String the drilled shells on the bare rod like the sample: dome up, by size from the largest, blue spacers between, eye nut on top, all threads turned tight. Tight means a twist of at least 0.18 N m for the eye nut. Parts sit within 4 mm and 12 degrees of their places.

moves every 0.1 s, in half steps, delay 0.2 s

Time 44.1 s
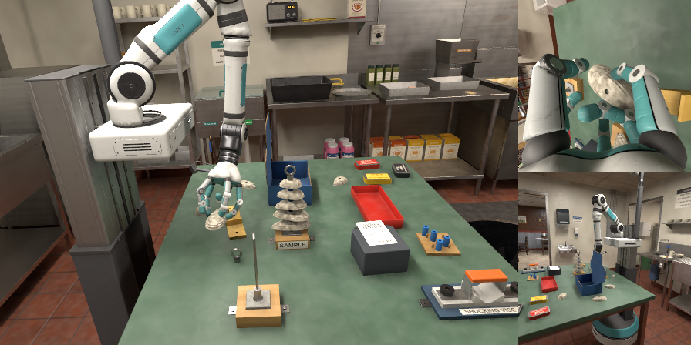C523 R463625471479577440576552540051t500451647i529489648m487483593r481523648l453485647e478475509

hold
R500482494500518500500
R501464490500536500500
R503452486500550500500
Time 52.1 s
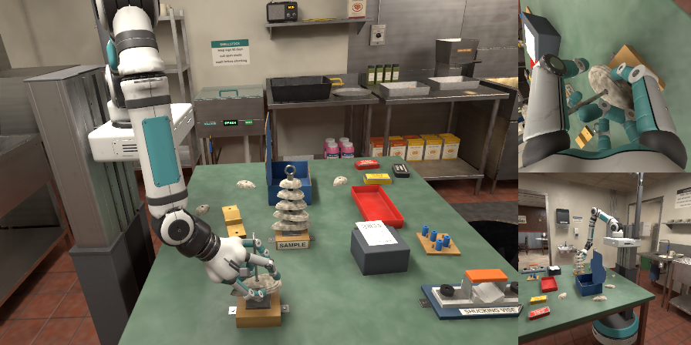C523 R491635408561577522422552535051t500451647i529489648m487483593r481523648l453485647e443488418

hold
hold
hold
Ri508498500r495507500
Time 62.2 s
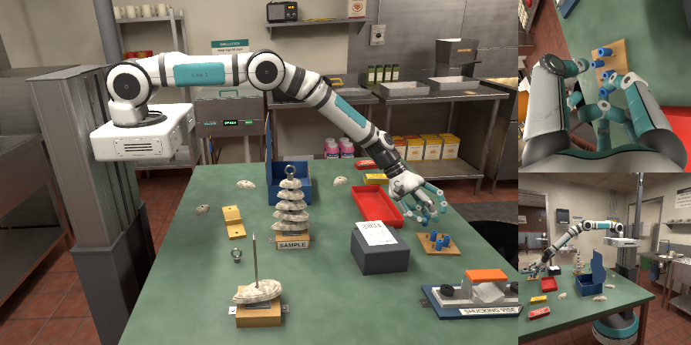C523 R613635469547576456495552585040t500451647i511494643m487483593r491509643l453485647e501529493

R402454450500520500500
R398460448500522502500
R398464448500522502500
R397466446500524500500
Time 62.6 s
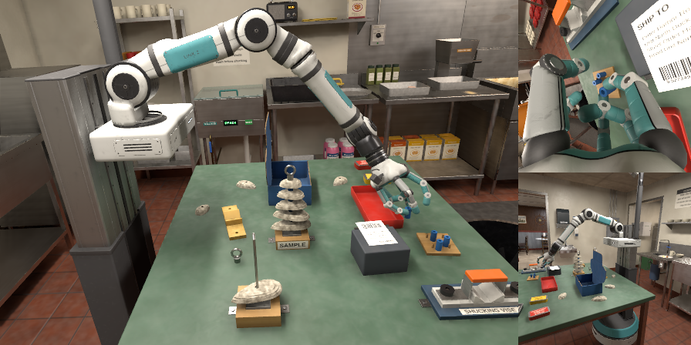C523 R593624460542576451505552585040t500451647i511494643m487483593r491509643l453485647e497504490

R397466446500526500500
R400464448500526502500
R400466448500526502500
R397466446498526502500
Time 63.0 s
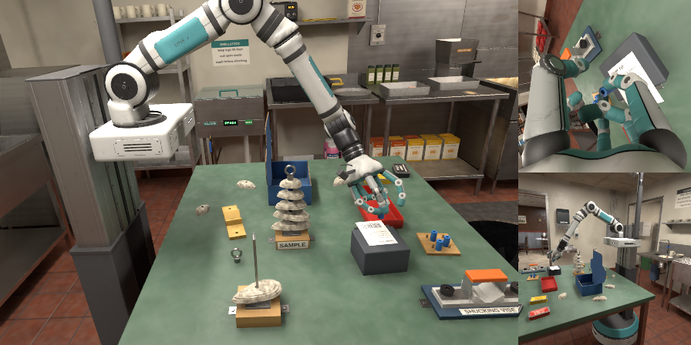C523 R571616449533576445520552583040t500451647i511494643m487483593r491509643l453485647e489488486

R397466446498528502500
R400466448500528500500
R399464446500526500500
R398464448500524502500
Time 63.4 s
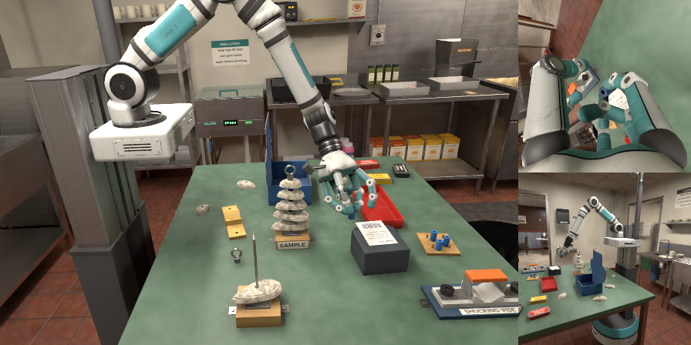C523 R548608438521576439536552578040t500451647i511494643m487483593r491509643l453485647e481476482

R398466448500524502500
R400466448498524500500
R400466448498522500500
R400466448500520502500
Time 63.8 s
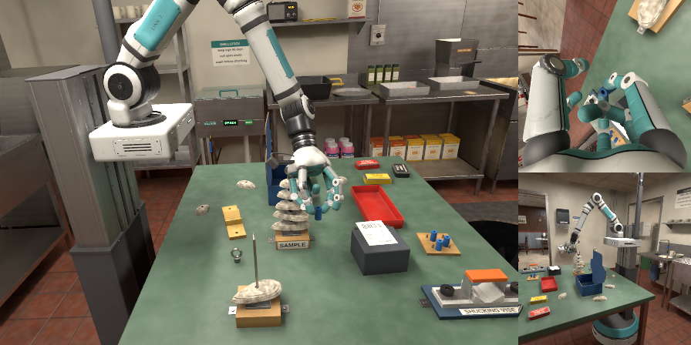C523 R528602428512577437548551571040t500451647i511494643m487483593r491509643l453485647e470466478

R406468451500518502500
R416470458500516500500
R437478469500510500500
R458486479498506502500
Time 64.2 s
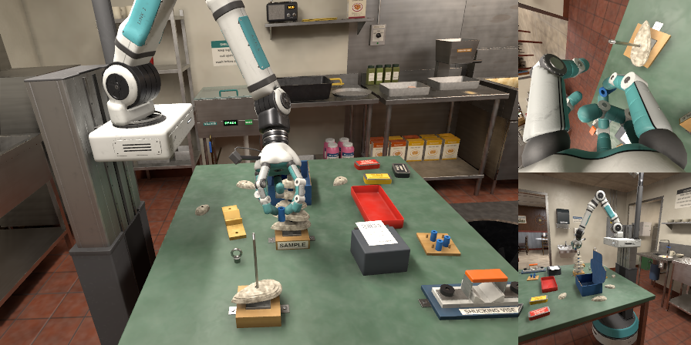C523 R504594417501577436559552562040t500451647i511494643m487483593r491509643l453485647e458458474

R479492490
hold
hold
hold
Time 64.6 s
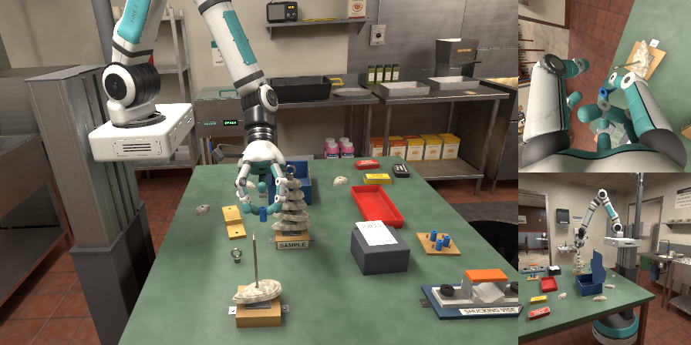C523 R496591413498576435561552560040t500451647i511494643m487483593r491509643l453485647e451454473

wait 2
R500500500
hold
R498498500
hold
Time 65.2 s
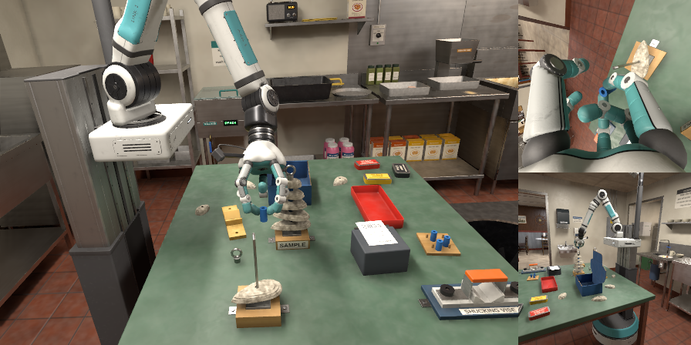C523 R497591413498576435561552560040t500451647i511494643m487483593r491509643l453485647e452455473

hold
R479500486
R464502471
R468510472
R479520484
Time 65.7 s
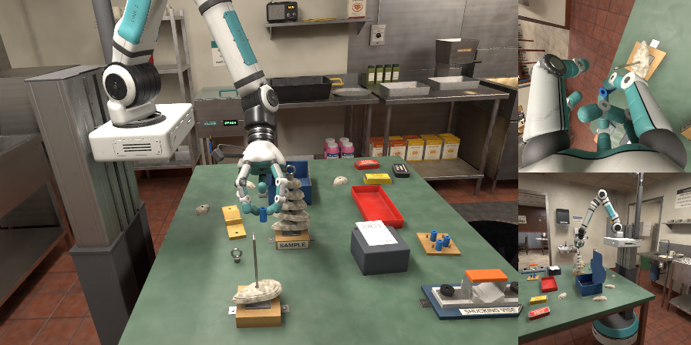C523 R495591412498576435561553560040t500451647i511494643m487483593r491509643l453485647e451454472

R491522493
R498520498
R498510500
hold
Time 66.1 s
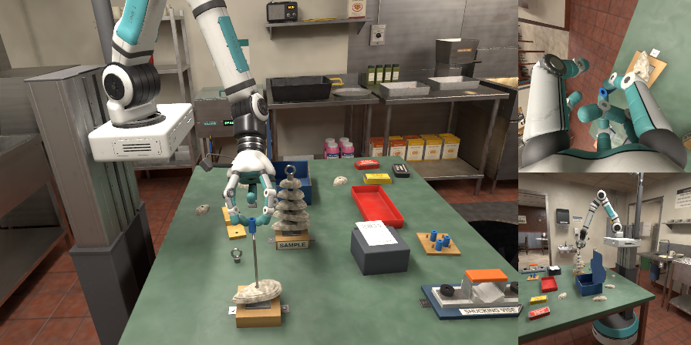C523 R490595408498576435561552560040t500451647i511494643m487483593r491509643l453485647e452456469

hold
R498498500
hold
hold
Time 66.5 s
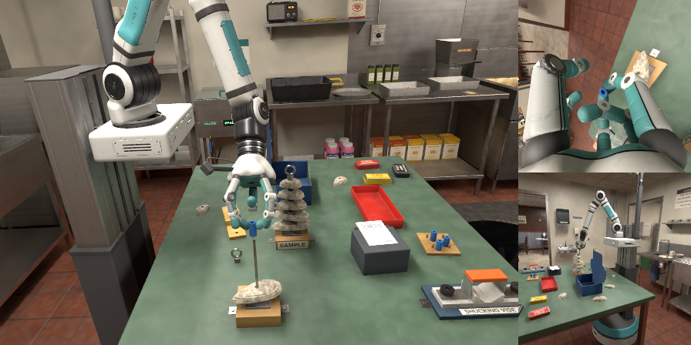C523 R490596408498576435561552560040t500451647i511494643m487483593r490509643l453485647e453456468

R498522500
R498548498
R498560498
R498560500
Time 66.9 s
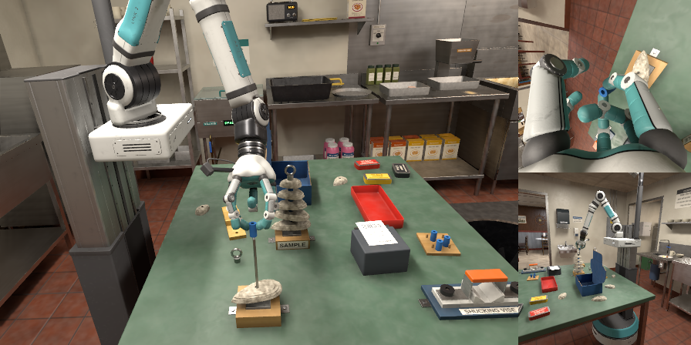C523 R490597408498576435561552560040t500451647i511494643m487483593r490509643l453485647e455458467

R498558500
R498558500
R498560500
R498560500
